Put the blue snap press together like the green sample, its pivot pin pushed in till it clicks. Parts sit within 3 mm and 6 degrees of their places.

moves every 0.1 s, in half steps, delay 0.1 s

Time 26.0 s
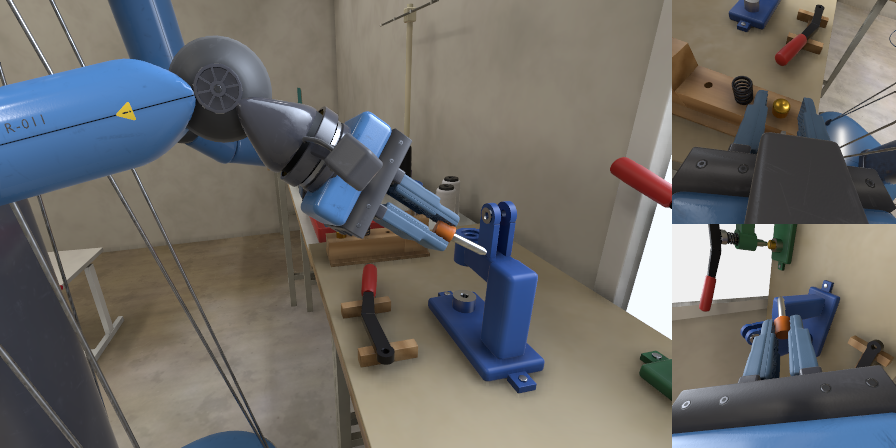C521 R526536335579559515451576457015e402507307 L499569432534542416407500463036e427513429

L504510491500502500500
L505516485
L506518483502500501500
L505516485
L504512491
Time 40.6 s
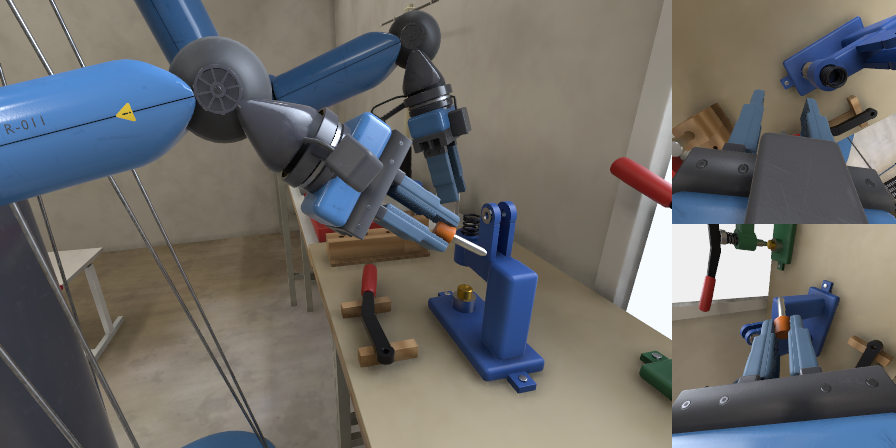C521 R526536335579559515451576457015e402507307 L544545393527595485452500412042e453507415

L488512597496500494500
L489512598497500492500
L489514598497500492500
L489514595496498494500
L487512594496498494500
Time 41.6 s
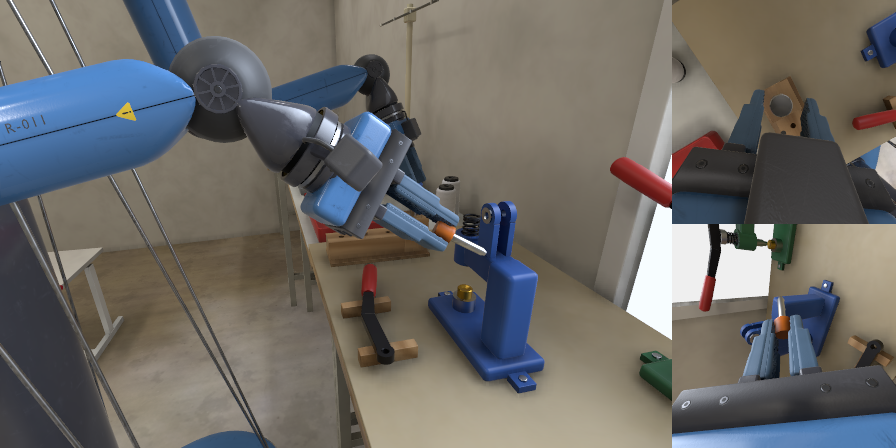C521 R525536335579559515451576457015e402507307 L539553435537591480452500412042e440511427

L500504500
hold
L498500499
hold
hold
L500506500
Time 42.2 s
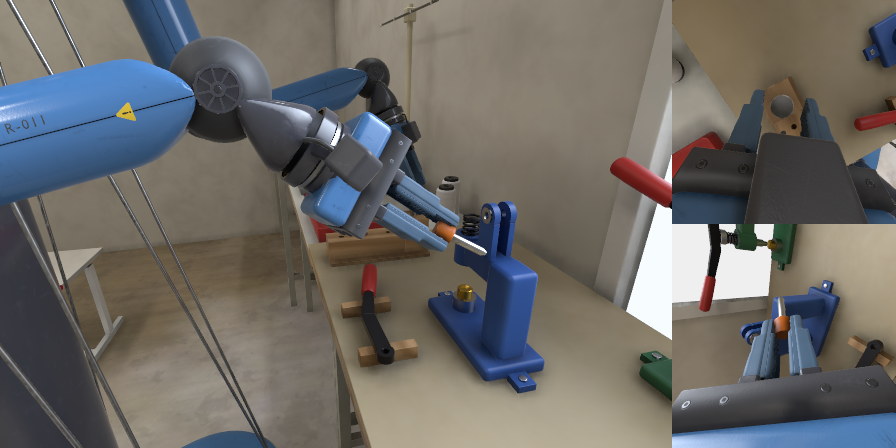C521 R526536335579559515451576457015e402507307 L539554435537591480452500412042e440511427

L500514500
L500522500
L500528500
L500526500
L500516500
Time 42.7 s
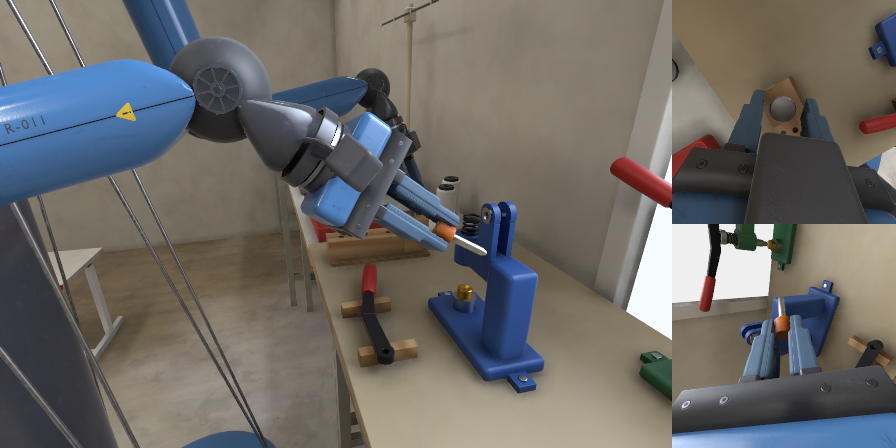C521 R526536335579559515451576457015e402507307 L539559435537591480452500412042e440511427

L500508500
hold
hold
L500498500500500500460
L500498500500500500460
L500498500500500500460
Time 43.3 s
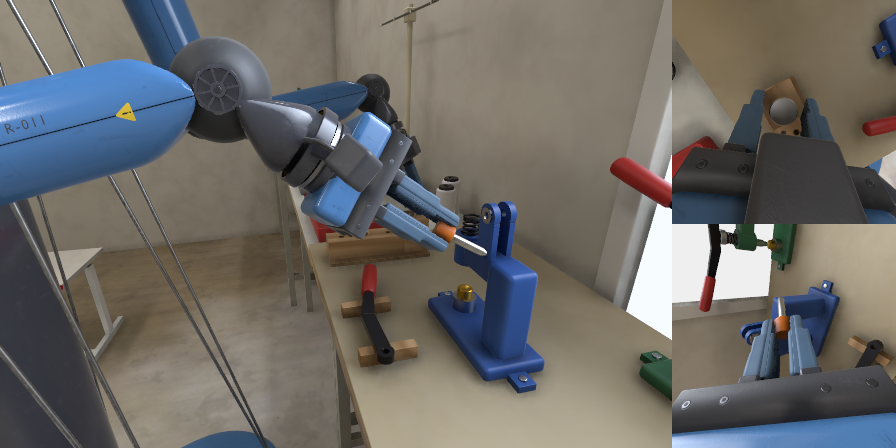C521 R526536335579559515451576457015e402507307 L539561435537591480452500412042e440511427

L500500500500500500466
hold
hold
L500498500
L500490500
L500478500
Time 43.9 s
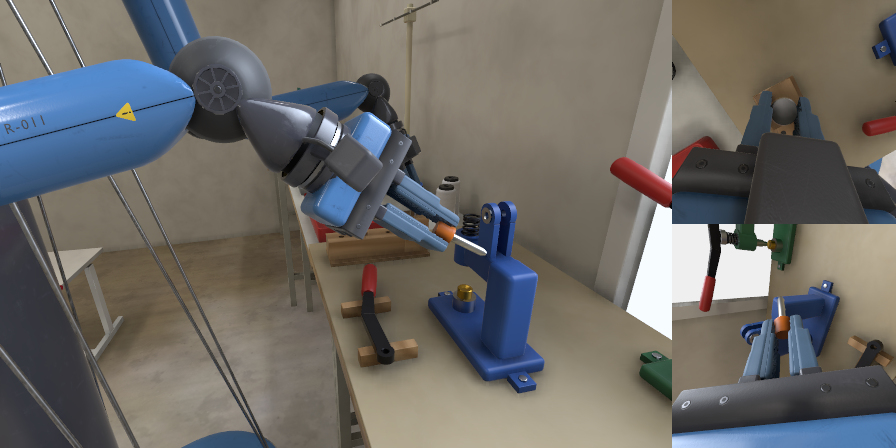C521 R526536335579559515451576457015e402507307 L539561435537591480452500412027e440511427

L500458500
L498440499
L498424499
L499416497
L503420486
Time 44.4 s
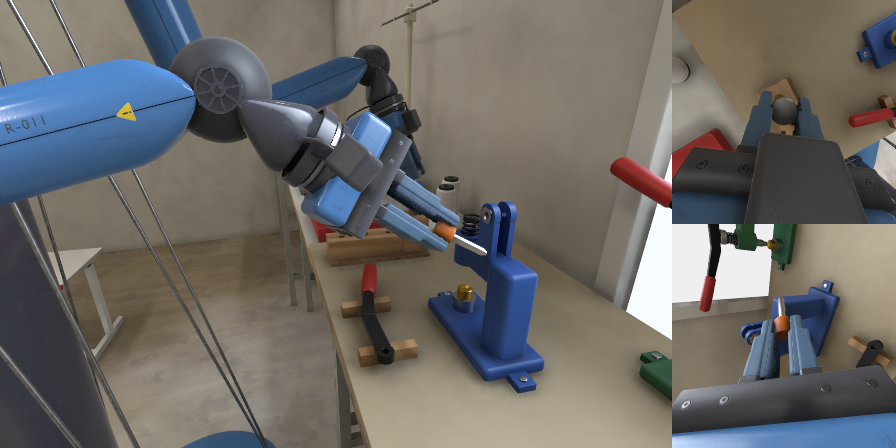C521 R526536335579559515451576457015e402507307 L539546435537591480452500412027e441511427

L505430467
L509446437
L513458411
L514464400
L513466397
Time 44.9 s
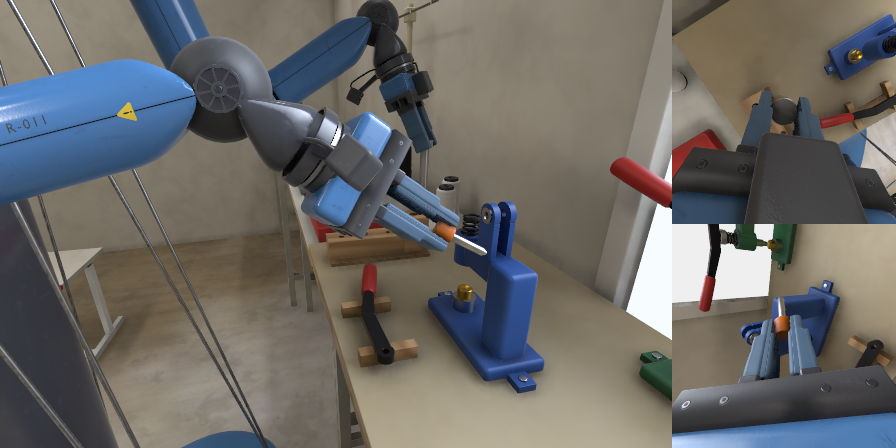C521 R526536335579560515451576457015e402507307 L541530419537591480452500412027e446509425

L513468397
L512468399
L512468399
L514466400
L512468403
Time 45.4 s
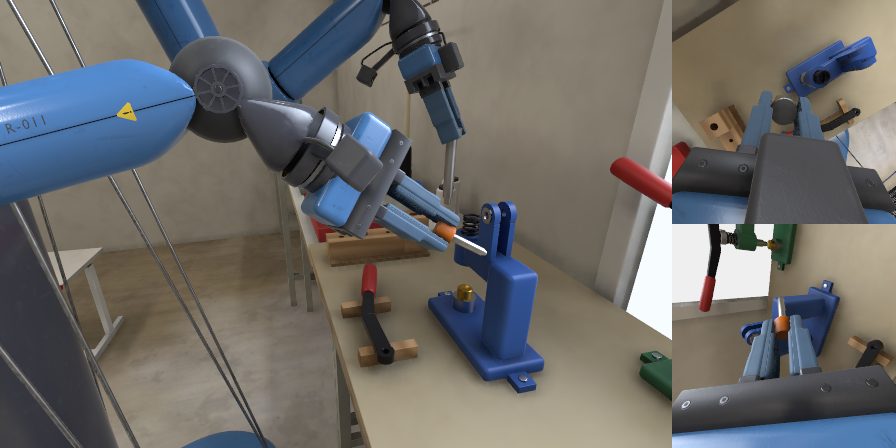C521 R526536335579559515451576457015e402507307 L545522391537591480453500412027e453507417

L511472410
L507484432
L503494462
L501504485
L500506496
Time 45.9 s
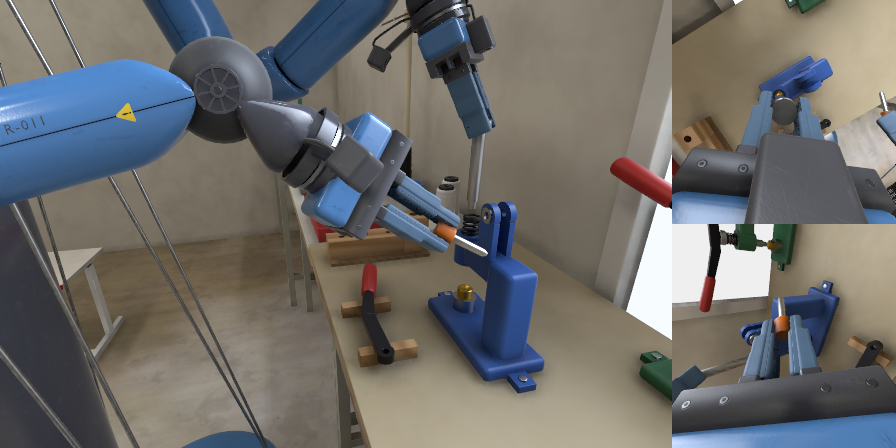C521 R526536335579559515451576457015e402507307 L547518373537591480452500412027e459503408

L499504502
hold
hold
hold
L500500500
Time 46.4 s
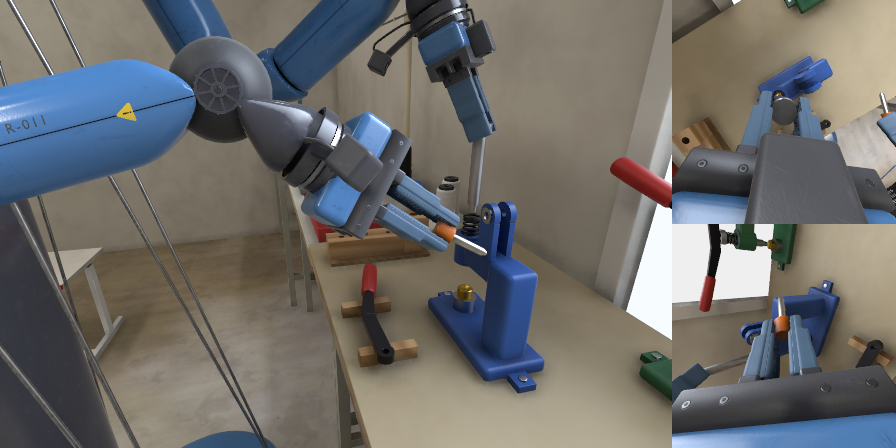C521 R526536335579559515451576457015e402507307 L547519373537591480452500412027e459503408

L500502500
L500512500
L498520499
L498526499
L500530500
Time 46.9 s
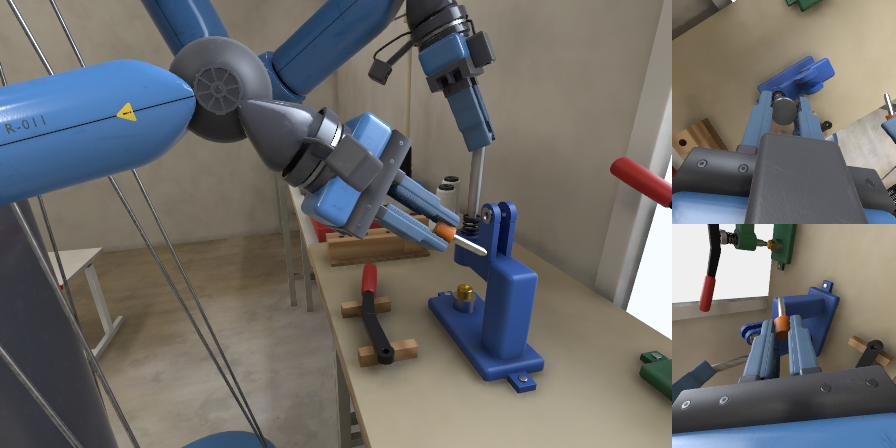C521 R526536335579560515451576457015e402507307 L547522373537591480452500412027e458504408

L500532500
L499532502
L497534501
L497540501
L498548499
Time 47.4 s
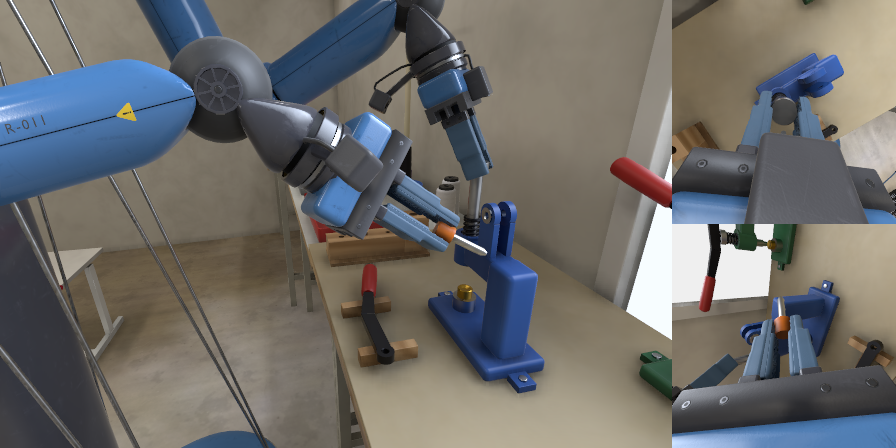C521 R526536335579560515451576457015e402507307 L547532373537591480452500412027e455506410

L500552500
L500548500
L498542499
L498530499
L500516500
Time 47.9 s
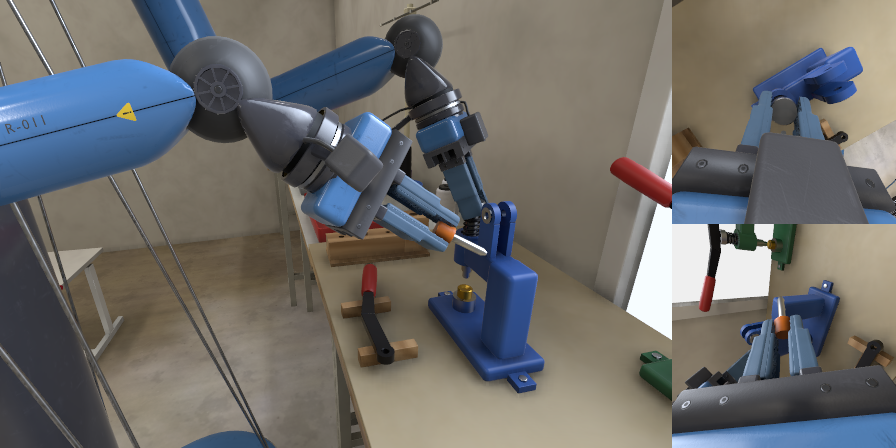C521 R526536335579560515451576457015e402507307 L547546373537591480452500412027e452507411

L500506500
hold
hold
L500500500500500500515
hold
hold
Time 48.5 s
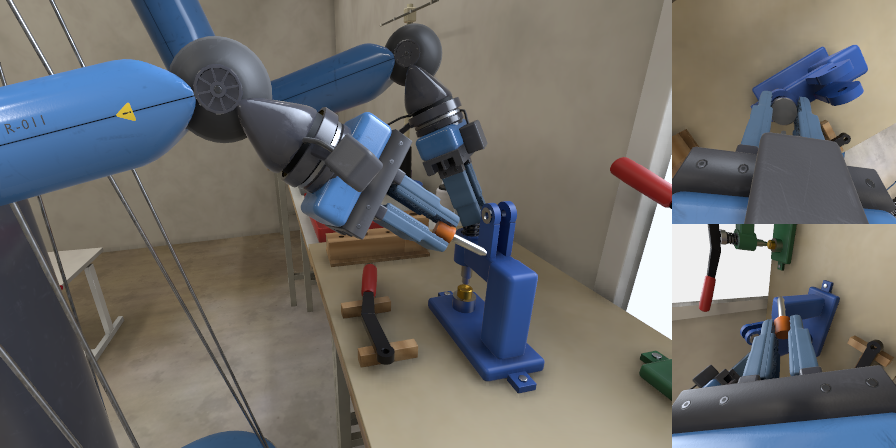C521 R526536335579559515451576457015e402507307 L548547373537591480452500412028e451507411

hold
L498496499
L500484500
L496472503500502500500
L486474511502508501500
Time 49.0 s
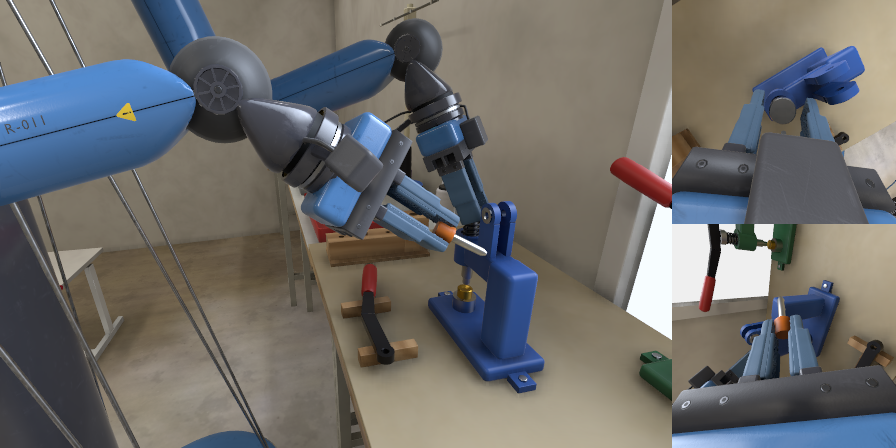C521 R526536335579559515451576457015e402507307 L548545373537591480452500412042e452507411

L472488520505516503500
L459506529507526504500
L449522535508532506494
L447532530508534506500
L451536518509534504500
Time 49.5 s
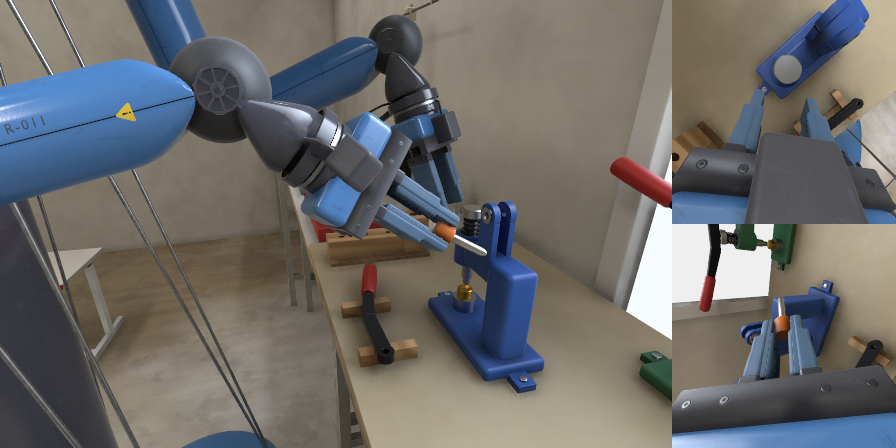C521 R526536335579559515451576457015e402507307 L538545380529593478434503425042e446509414

L453538504509534504500
L456540489508534506500
L459542480508534506500
L461544476510534507500
L460544473511534505500
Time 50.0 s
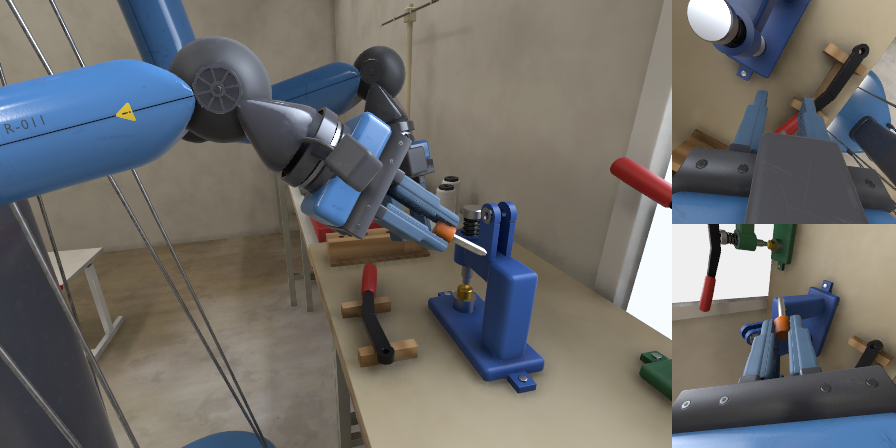C521 R526536335579559515451576457015e402507307 L525557378517596478413504450036e440511416

L461544474509534504500
L461544476508534506500
L461544476508534506500
L461544474509534504500
L463542475507532504500
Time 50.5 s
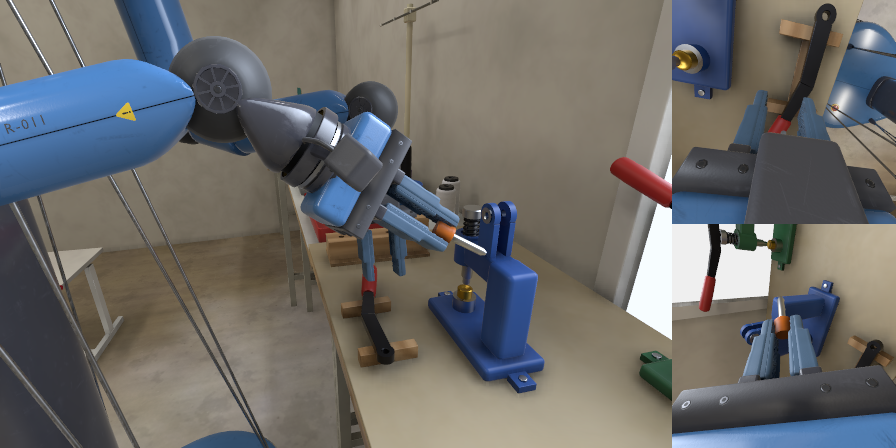C521 R526536335579559515451576457015e402507307 L514569371506598483402502481036e438511414

L473536482504524504500
L483532489503516504500
L492524494502508501500
L496516498
L500508500
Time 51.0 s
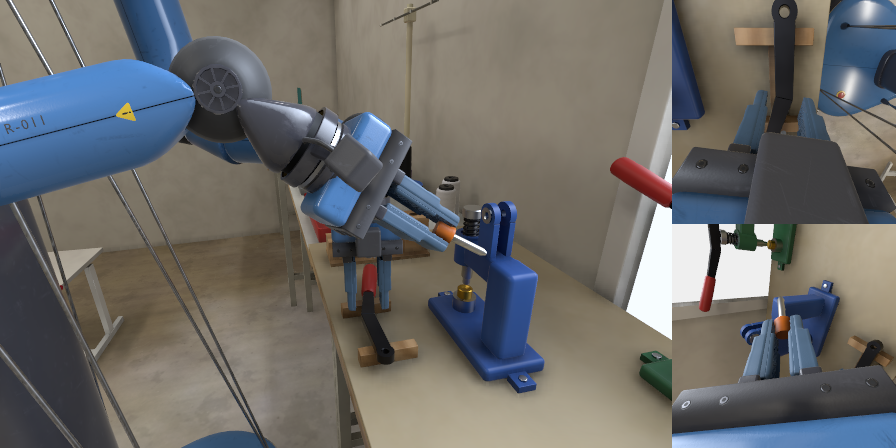C521 R526536335579559515451576457015e402507307 L509578367501599486400500498036e438511413

hold
hold
L500506500
L500514500
L500520500
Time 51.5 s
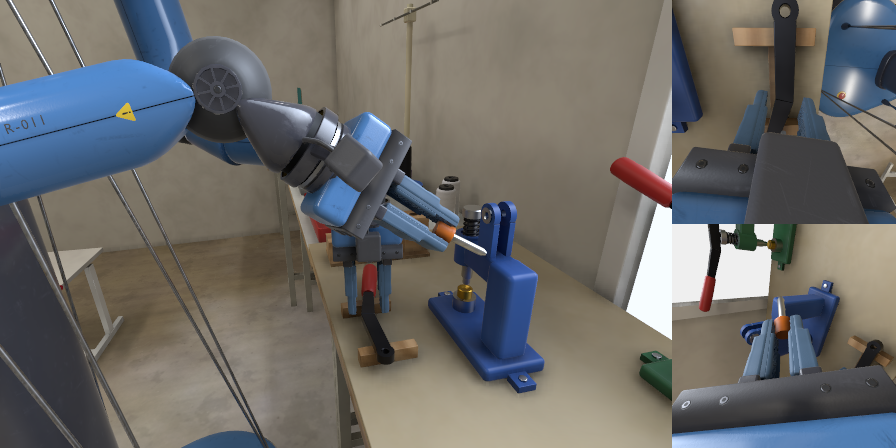C521 R525536335579559515451576457015e402507307 L509580367501599486400500498036e438511412

L500524500
L499524502
L500516500
L500506500
hold
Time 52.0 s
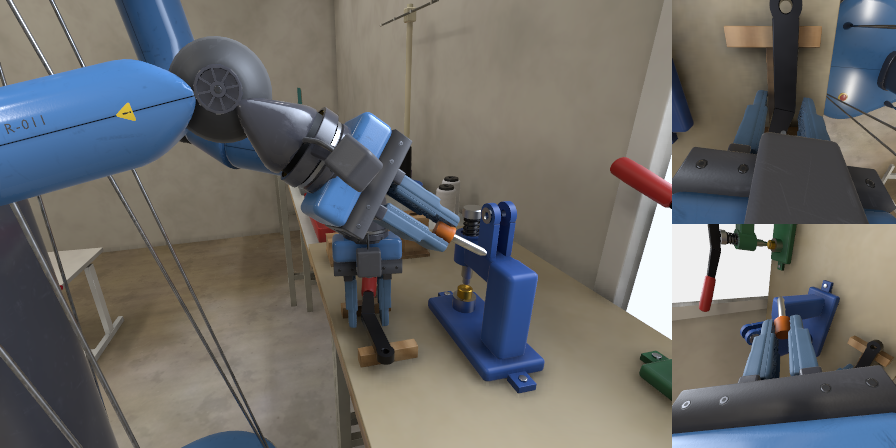C521 R526536335579559515451576457015e402507307 L509585367501599486400500498036e439511412

L500500500500498500464
hold
hold
hold
hold
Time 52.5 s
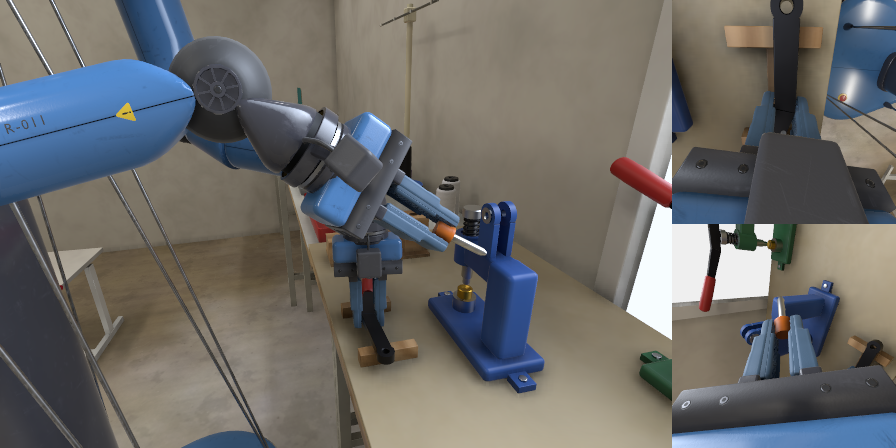C521 R526536335579559515451576457015e402507307 L509585367501599486400500497022e439511412

hold
L499498502
L499490502
L500480500
L501464498
L504448502502502496500
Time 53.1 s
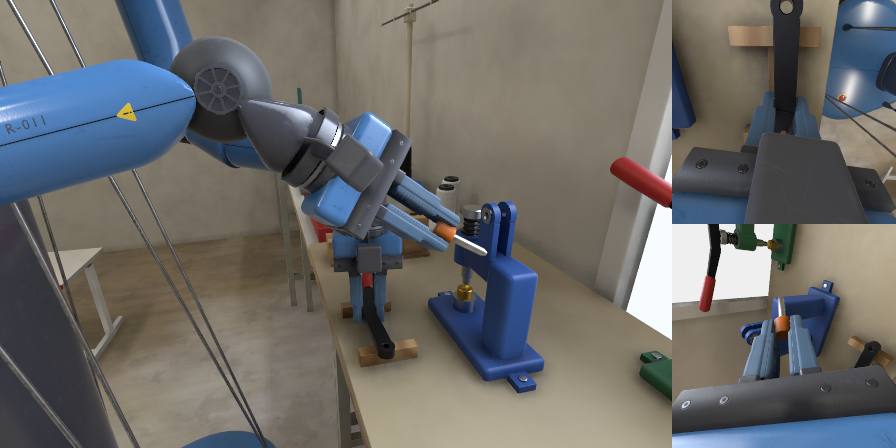C521 R526536335579560515451576457015e402507307 L509583367501599486400500497022e439511412

L515440505504502487500
L525440508506500474500
L533440510507500468500
L535440511508500466500
L538438510509500464500
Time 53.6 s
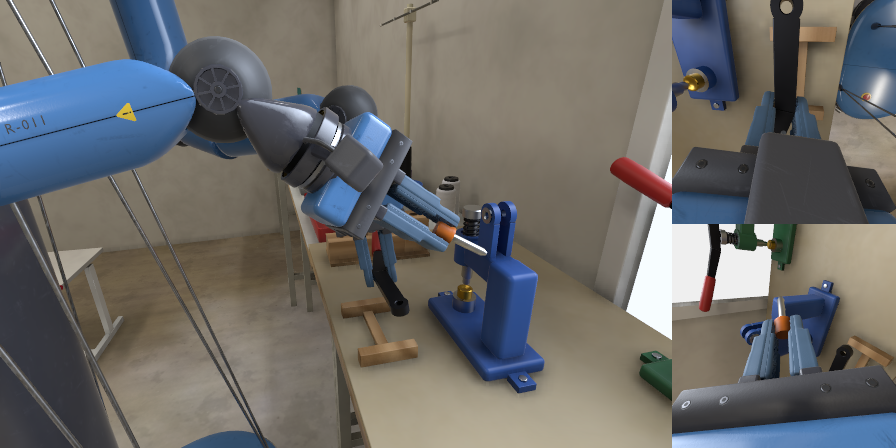C521 R526536335579559515451576457015e402507307 L515567369520597490402520498022e434512414

R500500500500498500500 L538440510507500463500
R501500503498496499500 L538438510507500463500
R501502507496494496500 L537438512509500464500
R505504513491490491500 L537440512510500462500
R505504521487486489500 L535444511508500462500
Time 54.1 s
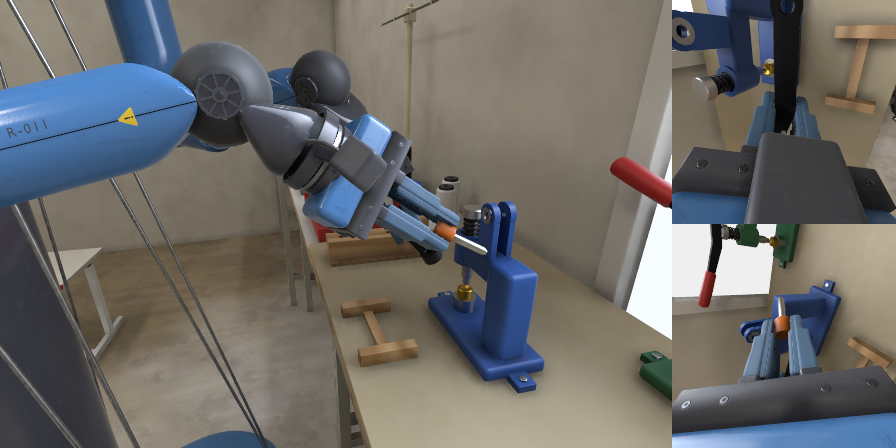C521 R526536336580558516454576453015e402507307 L526550372552585496415552501022e429513417

R507506526483480485500 L532450512507500463500
R506506528480476481500 L532454512507500463500
R507508530480476481500 L530462511507500463500
R506508532479476483500 L528466512510500462500
R506506532480476481500 L528472512510498462500
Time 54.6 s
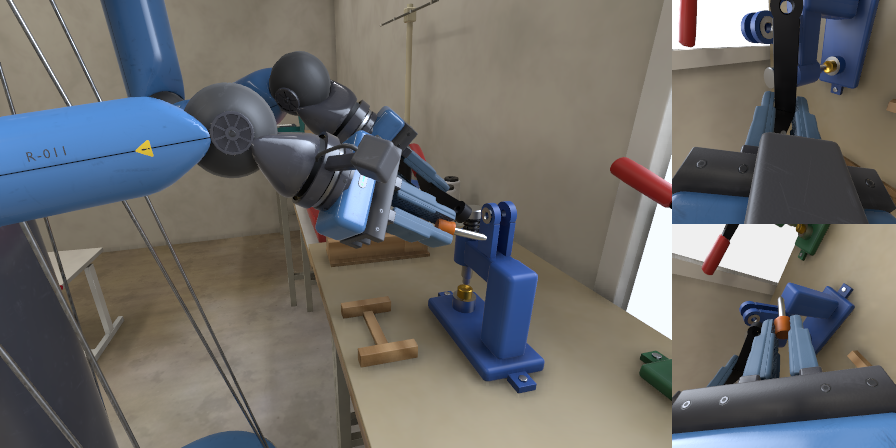C521 R528538344584549523477571433015e403507305 L535538375578562501438578505022e424513419

R506506532480476481500 L528480512507498463500
R506508532480476481500 L525484512507500463500
R506508532480476481500 L523484512509500464500
R506508532481478484500 L523484512509500464500
R506506528483480485500 L523486512509500464500
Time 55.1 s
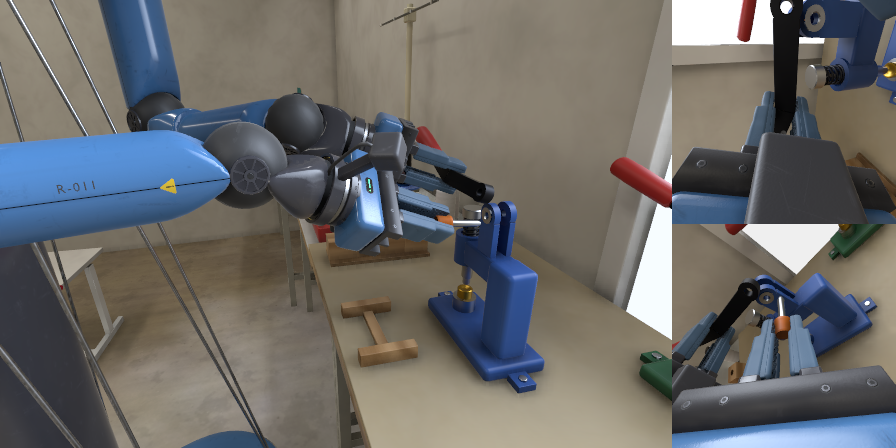C521 R530540352585540534505558419015e406508304 L542533378595532505468594511022e421513421

R509504522487484489500 L521488511509500464500
R511502514492490494500 L518488509507500468500
R510500507 L513494506505500476500
R507500504 L507500504504500484500
R504500502 L504504502
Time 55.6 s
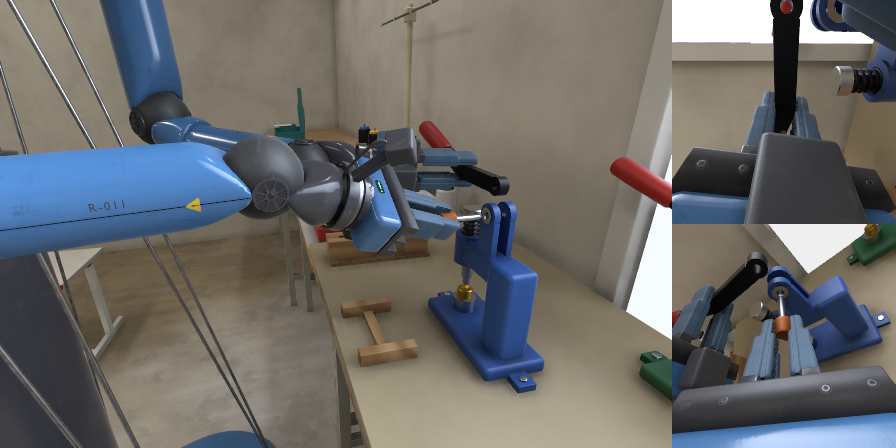C521 R533541357584537539517550415015e409509305 L547531381600504506495598517022e423513420

L500506500
L499504502
R500498500
L498500499503500499500
L498498499
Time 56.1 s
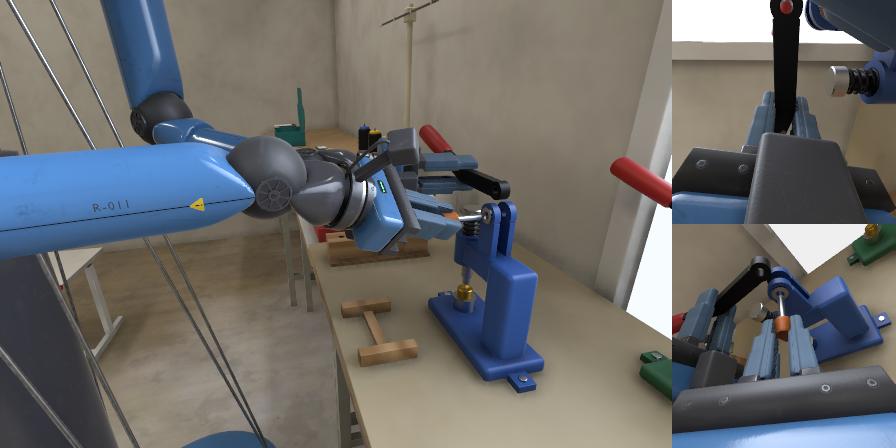C521 R533542357584537539517550415015e410509306 L548533381600503506496599517022e424513420

hold
hold
L500500500
hold
L503498499
hold
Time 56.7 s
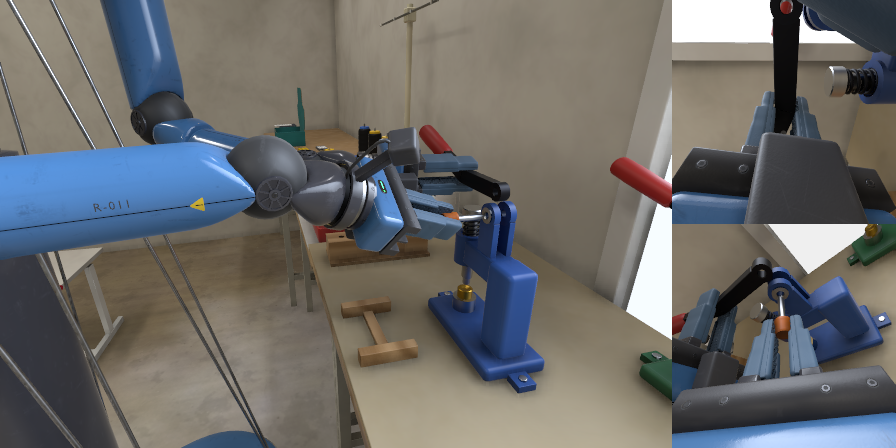C521 R533542357584537539517550415015e410509306 L548533381600502506497598517022e424513420

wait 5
L497498501
hold
hold
hold
L500498500
hold
hold
L500500500
L500502500
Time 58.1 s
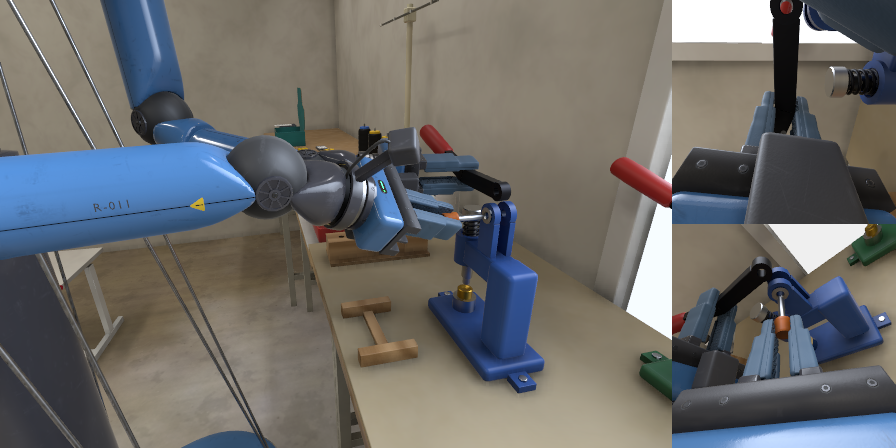C521 R533542357584537539517550415015e410509306 L548533381600502506497598517022e424513420

L500504500
L500506500
L500504500
hold
hold
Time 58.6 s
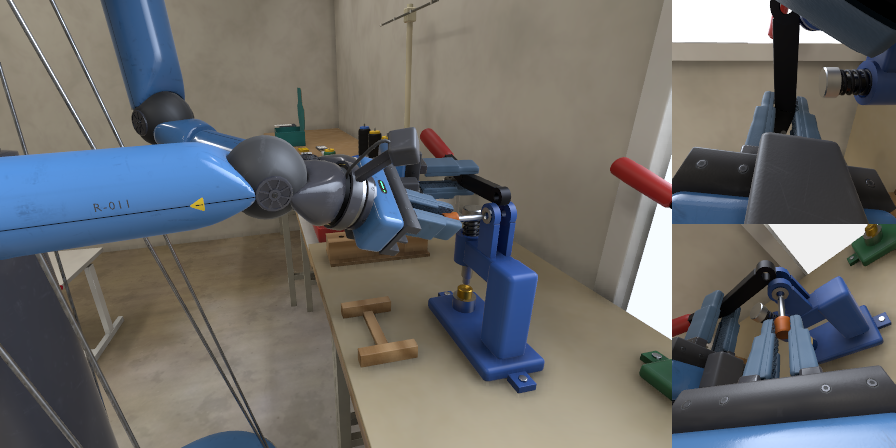C521 R533542357584537539517550415015e410509306 L548534381600502506496598517022e424513419

L498504499
L498512499
L500516500
L500518500500500500500
L500516500
R500500500 L498514499
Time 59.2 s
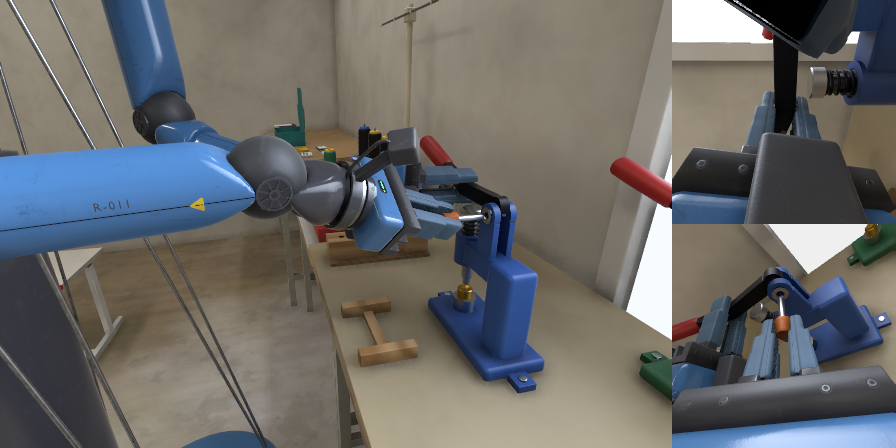C521 R533542357584537539517550415015e410509306 L548538381600502506497598517022e425513419

R504500500499502497500 L498508499
R511498501500504496500
R513498504
R513500504
R514500503
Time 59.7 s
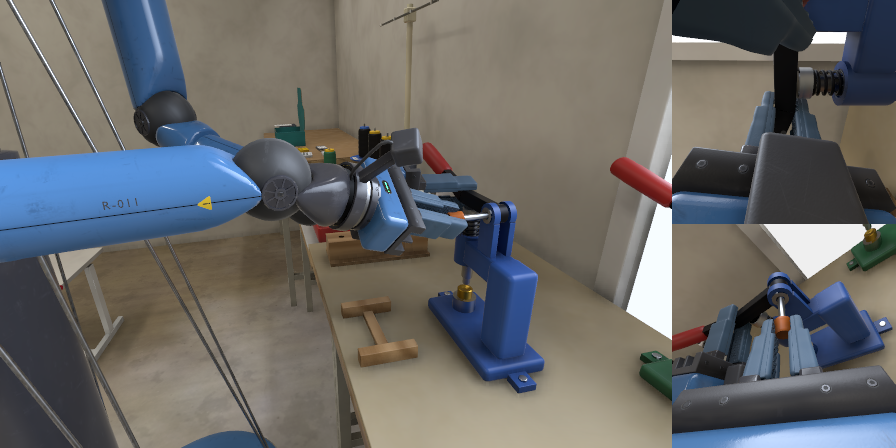C521 R536541357586536538517550415015e412510306 L548540381600502507497598517022e426513418

R514498503
R514498503
R514500503
R518500504 L502498501
R519500503 L502498501500500500500
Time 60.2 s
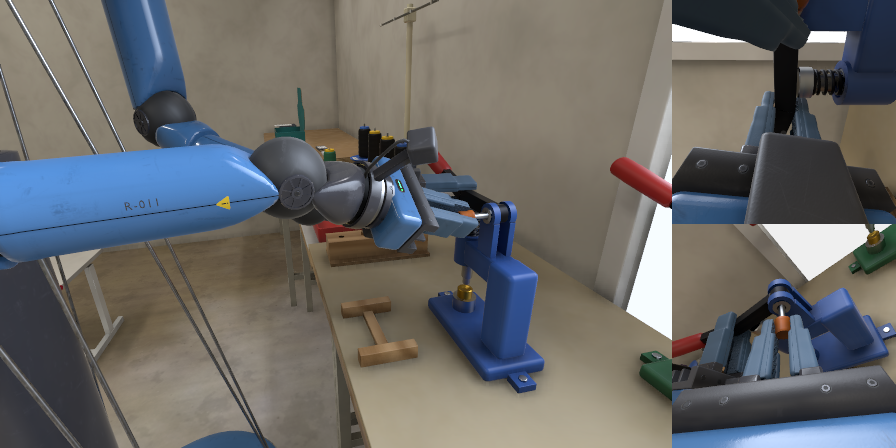C521 R539542358585536538517550415015e415511307 L548540381600502507496598517022e426513418

R521498504
R524498505
R527500504
R527500504
R522500504
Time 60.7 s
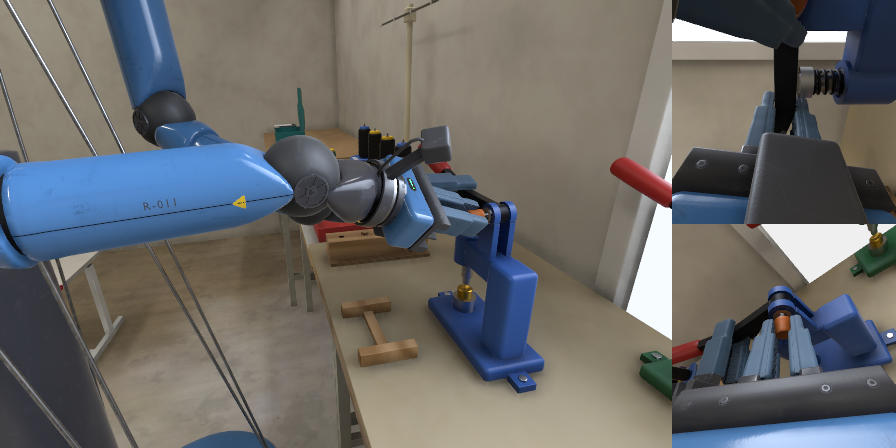C521 R542542359585536538517550415015e418512309 L548540381600502507496598517022e426513418

R516500504 L504500502
L504500500
hold
R513500502
R510500503 L502500501
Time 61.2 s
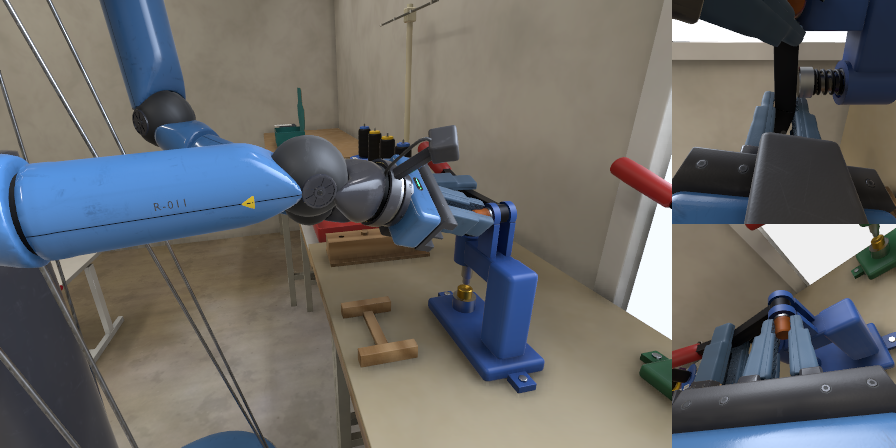C521 R543542359585536538517550415015e419512309 L548540381600502507496598517022e426513418

R506500501
R504500500
R500500500
hold
R498500499 L500498500
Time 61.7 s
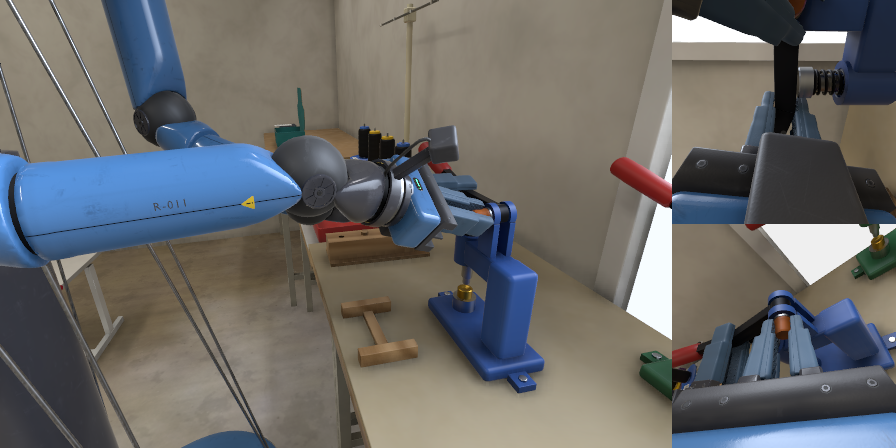C521 R543542359585536538517550415015e419512309 L548540381600502506496599517022e426513418

hold
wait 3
R498500499500500500513
hold
hold
hold
